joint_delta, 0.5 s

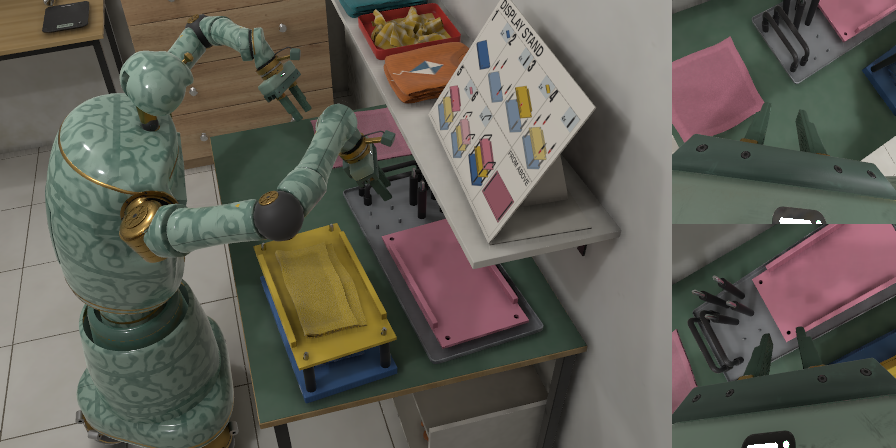R joints 134 34 -101 97 -127 98 -134, 660 -171 190, 47 -9 -88, -21 -98 -1, 34. L joints 126 60 -82 128 116 -86 56, 532 170 209, 45 -35 -82, -64 -77 -2, 36. Torso joints 124. Base. Camera 347 -1391 1237, 12 73 -67, 97 -22 -7

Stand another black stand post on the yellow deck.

R415446512443452346468500 L448575499502381552519500 B500500500
